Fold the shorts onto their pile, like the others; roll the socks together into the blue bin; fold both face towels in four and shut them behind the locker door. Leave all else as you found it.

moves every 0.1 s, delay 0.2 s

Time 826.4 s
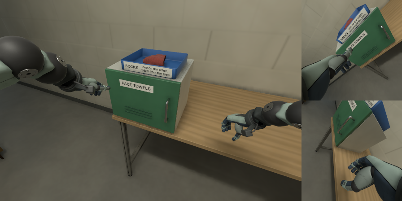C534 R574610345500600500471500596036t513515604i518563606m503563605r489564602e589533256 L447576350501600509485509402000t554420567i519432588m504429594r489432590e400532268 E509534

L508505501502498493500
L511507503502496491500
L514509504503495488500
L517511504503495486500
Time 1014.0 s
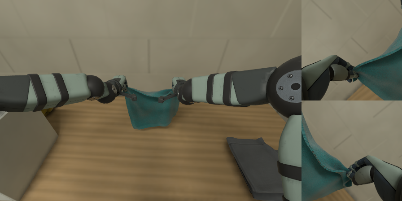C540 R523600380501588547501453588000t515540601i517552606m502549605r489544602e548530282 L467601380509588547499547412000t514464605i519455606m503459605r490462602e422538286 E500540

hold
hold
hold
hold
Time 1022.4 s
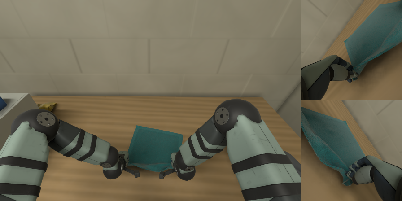C540 R524678329500600500501500600000t516540602i518552606m503548605r489543602e545564301 L465678329500600500499500400000t514462605i519454607m503459605r490462602e427571301 E500540

hold
E500502
E500516
E500534
E500544
E500535
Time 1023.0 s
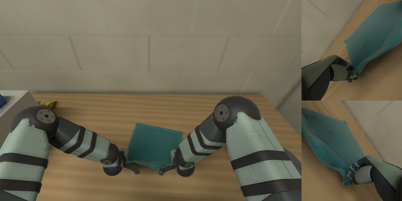C542 R524677329500600500501500600000t516540602i518552606m503548605r489543602e545563301 L465677330500600500499500400000t514462605i519454607m503459605r490462602e427571301 E500542

hold
hold
hold
hold
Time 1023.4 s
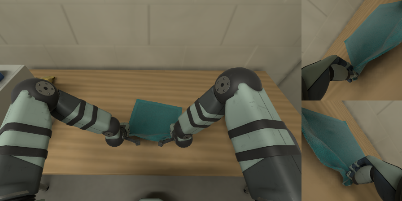C550 R524674330500600500501500600000t516540602i518552606m503548605r489543602e545560302 L465674331500600500499500400000t514462605i519454607m503459605r490462602e427567303 E500550

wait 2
R501500498500501500500
R501501497500502500500t501521488i499478491m501492496r500501500
R501501496500503500500t498505498i499488496m500496499r500504500
R502501496500503500500t497492502i500496499m501500500r500506500
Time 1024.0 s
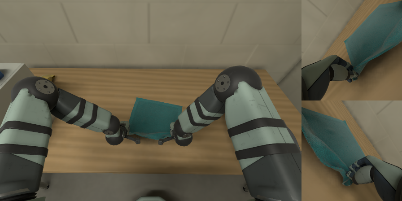C550 R524674330500600500502500600000t516540602i518552606m503548605r489543602e545560302 L465674331500600500499500400000t514462605i519454607m503459605r490462602e427567303 E500550

R503501496500503500500t497486503i501499499m500504500r500508500
R502501495500504500500t496488503i501496499m500501500r500503500
R502500495500504500500t497488502i501500499m500504500r500504500
R502500495501503500500t499496500m500501500r500502500
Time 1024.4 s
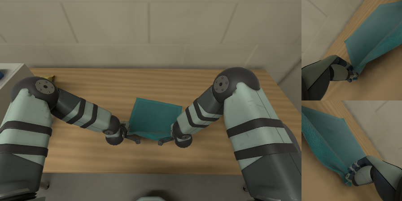C550 R525674329500600500506500600006t514531604i517551606m504550605r489550602e544561303 L465674331500600500499500400000t514462605i519454607m503459605r490462602e427567303 E500550

R502500495501502500500t500497500i500505500m500505500r500505500
R501499495500502500500t501502499i499502500m500501500r500501500
R501499495t500498500i499504500m500504500r500504500
R501499495500502500500t500499500i500501500m500501500r500501500
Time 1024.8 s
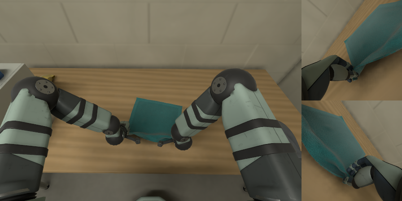C550 R526675327500600500511500599016t512525605i518553605m503553605r489553602e543562303 L465674331500600500499500400000t514462605i519454607m503459605r490462602e427567303 E500550

R502499494t500496500i500505500m500504500r500505500
R502498494500501500500t500499500i500501500m500501500r500501500
R501498495500502500500t500496500i500504500m500504500r500504500
R501498496t500499500i500501500m500501500r500501500
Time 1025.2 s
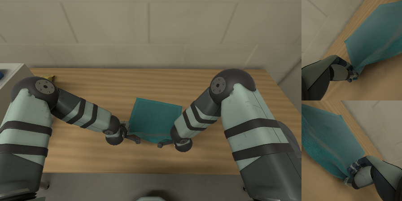C550 R526674325500600500513500599020t512523605i518556605m503556605r489556602e543562303 L465674331500600500499500400000t514462605i519454607m503459605r490462602e427567303 E500550

R501497496500501500500t500495500i500504500m500504500r500504500
R501495496t500499500i500501500m500501500r500501500
R501492496500501500500t500496500i500504500m500504500r500504500
R501489496t500499500i500501500m500501500r500501500
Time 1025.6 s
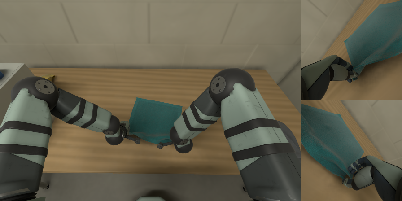C550 R526673324500600500515500599026t512520605i518559605m503559605r489559602e542561303 L465674331500600500499500400000t514462605i519454607m503459605r490462602e427567303 E500550

R501486496500502500500t500496500i500504500m500504500r500504500
R501484496t501499500i500501500m500501500r500501500
R501484497t501497500i500503500m500503500r500503500
R501486497500501500500t500499500i500501500m500501500r500501500e505488497
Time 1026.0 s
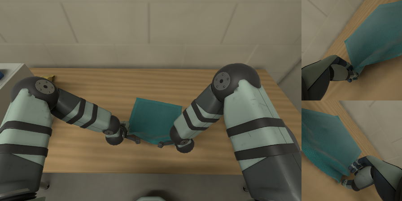C550 R527668323500600500517500598032t512517605i518562605m503562605r489562602e542557302 L465674331500600500499500400000t514462605i519454607m503459605r490462602e427567303 E500550

R501489497t500498500m500501500e505492498
R500491498
hold
R500498499
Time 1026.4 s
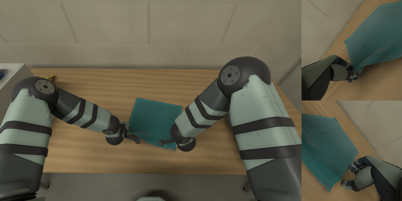C550 R527663322500600500518500598035t513516605i518563605m503563605r489564602e543552300 L465674331500600500499500400000t514462605i519454607m503459605r490462602e427567303 E500550

hold
hold
R498502496500501500500
R495504492499501500500t500501500i500499500m500499500r500499500
R492506487497502501500
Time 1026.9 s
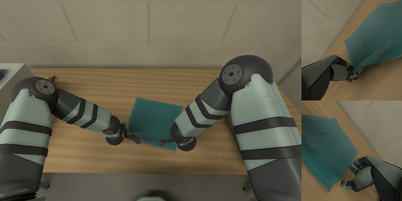C550 R527662322500600500518500598036t513515605i518563605m503563605r489564602e544551300 L465674331500600500499500400000t514462605i519454607m503459605r490462602e427567303 E500550

R490508485497502501500t500502500
R490510485496502501500t500501500i500499500m500499500
R491511488496503501500
R496511492
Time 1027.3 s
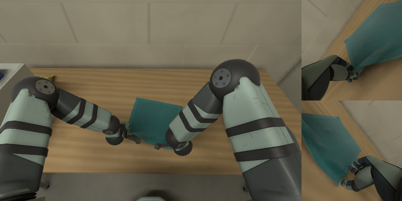C550 R523666316499600496521504598034t513516605i518562605m503562605r489563602e540554300 L465674331500600500499500400000t514462605i519454607m503459605r490462602e427567303 E500550

R499511496499501500500
R500511498
R500510499501500500500
R500510499
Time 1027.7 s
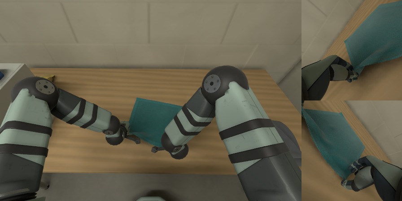C550 R521671314498600492524508597033t513517605i518562605m503562605r489563602e537559301 L465674331500600500499500400000t514462605i519454607m503459605r490462602e427567303 E500550

R500510499501500500500
R501509499501500500500
R501508499502500500500
R501506499
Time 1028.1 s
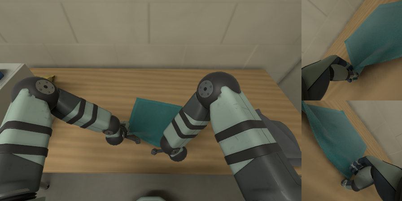C550 R521676314499600493523507597033t513517605i518562605m503562605r489563602e535563302 L465674331500600500499500400000t514462605i519454607m503459605r490462602e427567303 E500550

R500504499
hold
R500502498
hold
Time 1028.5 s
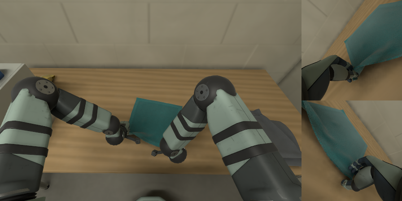C550 R521678314499600495524505597032t513517605i518561605m503561605r489563602e534566303 L465674331500600500499500400000t514462605i519454607m503459605r490462602e427567303 E500550

Rm500501501
Rt500502500i500499501m500499501r500498500
Rt500504499i500499500m500499500r500495500
Rt501514497i500493499m500497499r500493500
Rt500503500i500498500m500499500r500498500
Rt500498501r500499500
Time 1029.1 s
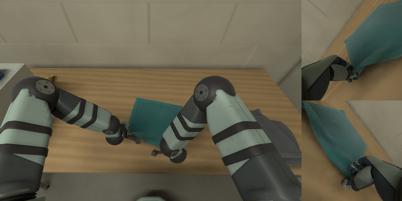C550 R521678314499600496524504597028t513519604i517560605m503560605r489560602e534567303 L465674331500600500499500400000t514462605i519454607m503459605r490462602e427567303 E500550

Rt500499500i500499500r500499500
Rt501512496i500493498m500496499r500496500
Rt502523492i500488496m500493498r500496500
Rt499498501i500500501m500498500r501500500
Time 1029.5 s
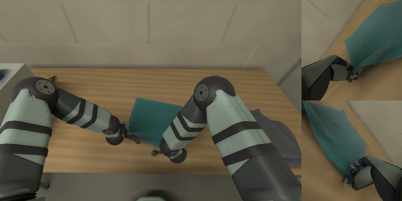C550 R521678314499600496524504597023t513522604i517557605m503559605r489557602e534567303 L465674331500600500499500400000t514462605i519454607m503459605r490462602e427567303 E500550

Rt499497502i500502501r500499500
Rt500506498i500495499m500498500r500497500
Rt503525488i499487495m500493498r500496500
Rt504526487i499485494m500492497r500496500
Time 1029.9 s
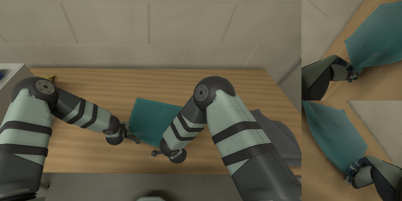C550 R521678314499600495523505597011t513529603i517551604m503555604r490555602e534567303 L465674331500600500499500400000t514462605i519454607m503459605r490462602e427567303 E500550

Rt502516492i500489496m500494499
Rt503517491i500487496m501494499r500498500
Rt503517491r500498500
Rt503521489i499484494m501493498r500497500
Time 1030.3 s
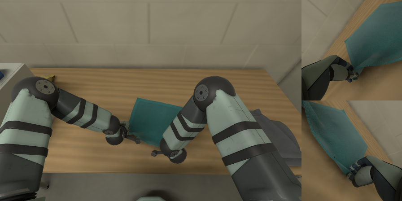C550 R521678314499600495523505597000t513538600i517549603m503550603r489550602e534567302 L465674331500600500499500400000t514462605i519454607m503459605r490462602e427567303 E500550

Rt503522488r500497500
Rt504524487i500483493m500493498
Rt505526485i501481492m500492497r500498500
Rt505526483i501481491r500498500
Rt505527483i501480491m500491496r500498500
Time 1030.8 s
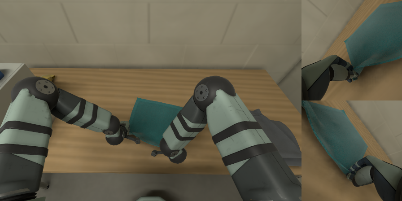C550 R521678314499600495523505597000t513538601i515549604m504549604r490547602e534567303 L465674331500600500499500400000t514462605i519454607m503459605r490462602e427567303 E500550

Ri499479490m500491496
Rr500499500
hold
Rt504528482r500499500
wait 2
R500497500 L498497500500502500500
R500492501501500500500 L496495501500504500500
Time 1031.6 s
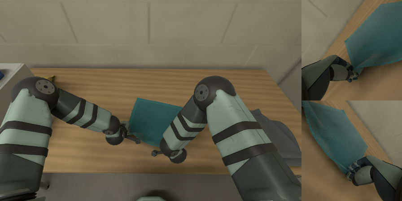C550 R521678314499600495523505597000t514538602i519548605m503546603r489544602e534567303 L465674331500600500499500400000t514462605i519454607m503459605r490462602e427567303 E500550

R501487503502500499500 L495493503500506500500
R501483504502500499500 L494491504500508500500
R502481505502500499500 L494487506500510500500
R503481507502500499500 L495486507500510500500
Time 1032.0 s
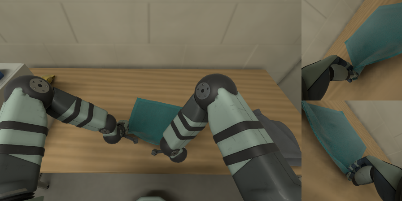C550 R522675315499600496524504597000t515538602i519548605m503546603r490544602e534564302 L464672332500600500494500400000t514462605i519454607m503459605r490462602e424565302 E500550

R503481509503500500500m501492497 L497486509501508500500
R504482510503500500500 L499486510501506500500e491493495
R504483511503500499500 L501485511502504500500
R504483513503500499500i497479490m501492496r500499500 L502483512503501500500
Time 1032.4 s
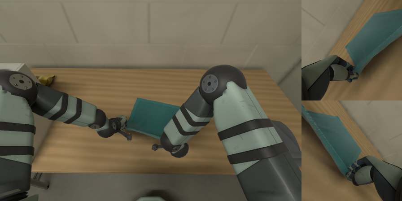C550 R523667318500600500523500597000t515538602i519548605m503546603r490544602e535557301 L462667335501600500480501402000t514462605i519454607m503459605r490462602e419559299 E500550

R505483514503500499500 L504483514503500499500
R506485515503500499500t503528482 L505484515503500499500
R506487516504500500500 L505485516503500499500
R505488517504500500500i497478490 L505486516503500499500
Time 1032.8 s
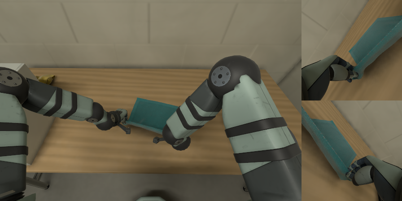C550 R524659325502600504523495597000t515538602i519548605m503546604r490543602e539549299 L463660342502600504477505403000t514462605i519454607m503459605r490462602e418555297 E500550

R505490517503500499500 L505489517503500500500
R506491517502500499500e512497500 L505491517503500500500
R506493517502500500500t504529482i498478489m501491496 L505492518503500499500
R506494518502500500500r500499500 L505493518503500499500
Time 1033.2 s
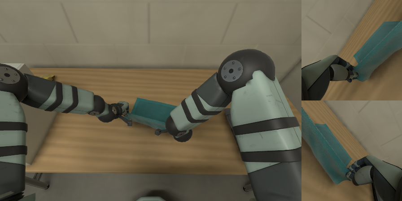C550 R526655332502600509523491597000t514538602i518548605m503546604r490543602e541547298 L465655349502600508477508403000t514462605i519454607m503459605r490462602e420553297 E500550

R506495518502500499500 L504494517
R505495516502500499500t504529481i498477489 L504495515502500500500
R504497512502500500500 L503497512
R503498508 L502498508
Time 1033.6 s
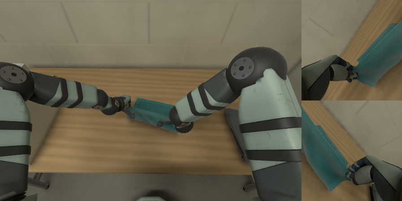C550 R528652341503599512523488597000t514538602i518548605m504546604r489542602e545546298 L467652357503599512477512403000t514462605i519454607m503459605r490462602e422554298 E500550

R502499504 L502498504501500499500
Rm500490495
hold
hold
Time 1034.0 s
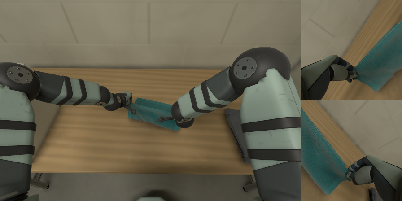C550 R529651345503599513523486596000t515538602i518548606m504546604r490542602e546546298 L468651361503599513477514404000t514462605i519454607m503459605r490462602e424555299 E500550

Rt504530480
L500499499
R500499499e501502499 Le498504499
Re502503497 L500498499e497506497
Re503504495 Le497506496
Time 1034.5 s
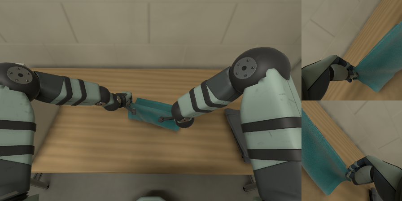C550 R529651345503599513523486596000t514538602i518548606m503546604r490542602e546546298 L468651361504599513477514404000t514462605i519454607m503459605r490462602e424555299 E500550

R501498498e504504494 Le498506496
Re504505493 Le499507495
Re505506492 Le498508495
Re505507492 Le498509494
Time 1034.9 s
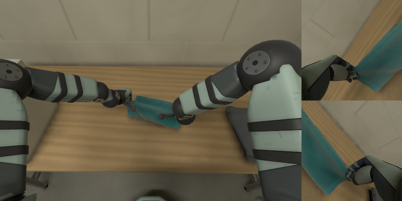C550 R529645345503599513523486596000t514538602i518548606m503546604r490542602e548541296 L468645361504599514477514404000t514462605i519454607m503459605r490462602e422550297 E500550

Re504507492 Le499509494
Re504507492 L499499499e499508495
R500499499e503507494 L499499499e499508496
Re502506496 L500500499e500507497
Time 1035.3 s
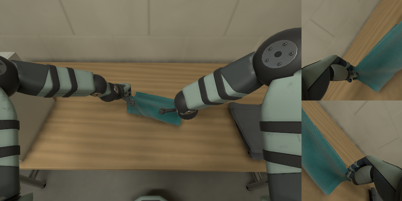C550 R529636345503599513523486596000t514538602i518548606m503546604r490542602e550534292 L468636362504599514477514404000t514462605i519454607m503459605r490462602e421545295 E500550

R501500499e502505497 L500500499e500506499
Re501504499
hold
hold
